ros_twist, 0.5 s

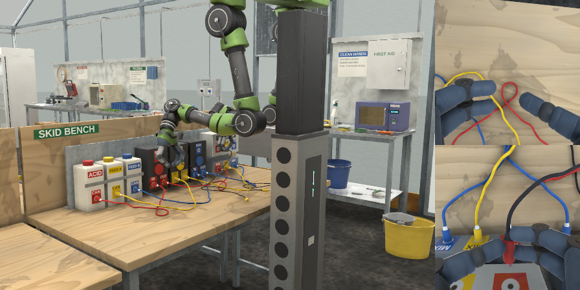R 490 -277 156, -2 0 -100, -6 100 0, 4, tips 0 -10 127, 12 10 130, -12 12 130. L 262 333 203, -26 0 -97, 0 100 0, 24, tips 0 21 130, 12 -20 130, -12 -20 130. Base. Camera -920 1420 546, 65 -74 -16, -75 -66 0

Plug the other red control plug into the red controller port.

right_twist: {linear: {x: 0.058, y: -0.001, z: 0.003}, angular: {x: -0.14, y: -0.03, z: 0.02}}
right_gripper: {position: 0.000}
right_thumb: {thumb_x: 0.000, thumb_y: 0.000, thumb_z: 0.000}
right_index: {index_x: 0.000, index_y: 0.000, index_z: 0.000}
right_middle: {middle_x: 0.000, middle_y: 0.000, middle_z: 0.000}
left_twist: {linear: {x: 0.000, y: 0.000, z: 0.000}, angular: {x: 0.00, y: 0.00, z: 0.00}}
left_gripper: {position: 0.024}
left_thumb: {thumb_x: 0.000, thumb_y: 0.000, thumb_z: 0.000}
left_index: {index_x: 0.000, index_y: 0.000, index_z: 0.000}
left_middle: {middle_x: 0.000, middle_y: 0.000, middle_z: 0.000}
cmd_vel: {linear: {x: 0.000, y: 0.000}, angular: {z: 0.000}}
